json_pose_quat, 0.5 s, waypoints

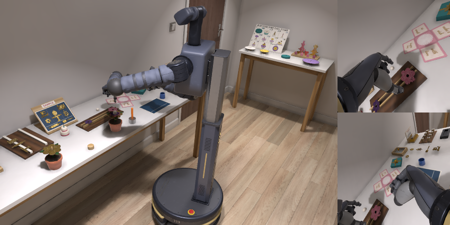R 423 -91 192, 87 10 -49, 4 -99 -13, 0, tips 21 44 81, 17 48 125, 7 44 75, -10 40 66, -22 39 59. L 591 27 122, 1 0 -100, -87 50 -1, 55, tips 15 1 125, 15 -95 126, 6 -43 74, -10 -41 66, -22 -39 60. Base. Camera -336 1563 1005, 27 -83 -49, -94 -34 4
{"right": {"position": [0.423, -0.091, 0.192], "rotation": [0.066, -0.863, 0.014, -0.500], "gripper": 0.000, "thumb": [0.021, 0.044, 0.081], "index": [0.017, 0.048, 0.125], "middle": [0.007, 0.044, 0.075], "ring": [-0.010, 0.040, 0.066], "little": [-0.022, 0.039, 0.059]}, "left": {"position": [0.591, 0.027, 0.122], "rotation": [0.004, -0.502, 0.865, -0.003], "gripper": 0.055, "thumb": [0.015, 0.001, 0.125], "index": [0.015, -0.095, 0.126], "middle": [0.006, -0.043, 0.074], "ring": [-0.010, -0.041, 0.066], "little": [-0.022, -0.039, 0.060]}, "base": [0.000, 0.000, 0.000]}

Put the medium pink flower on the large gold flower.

{"right": {"position": [0.423, -0.090, 0.192], "thumb": [0.022, 0.044, 0.081], "middle": [0.006, 0.044, 0.075], "ring": [-0.010, 0.040, 0.067]}, "left": {"position": [0.591, 0.015, 0.071], "rotation": [0.007, -0.499, 0.866, -0.008], "thumb": [0.015, -0.001, 0.125], "index": [0.015, -0.093, 0.126], "ring": [-0.010, -0.040, 0.066], "little": [-0.021, -0.039, 0.060]}}
